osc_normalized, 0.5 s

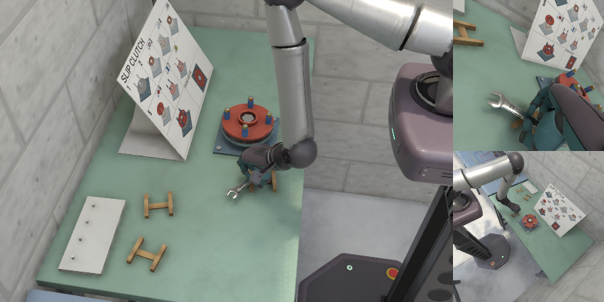R 436 -14 884, 5 -4 -100, 77 -63 6, 2, tips 18 35 106, 18 58 108, 6 44 66, -10 42 59, -22 41 53. Base. Camera 360 815 1875, 12 -68 -73, -99 -17 0

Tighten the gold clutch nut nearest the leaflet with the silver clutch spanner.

[0.000, -0.004, 0.053, 0.000, 0.000, 0.000, 1.00, 0.000, 0.000, 0.000, 0.000, 0.000, 0.000, 0.000, 0.007, -0.015, 0.003, 0.006, -0.016, -0.003, 0.002, -0.010, 0.000, 0.000, 0.000]
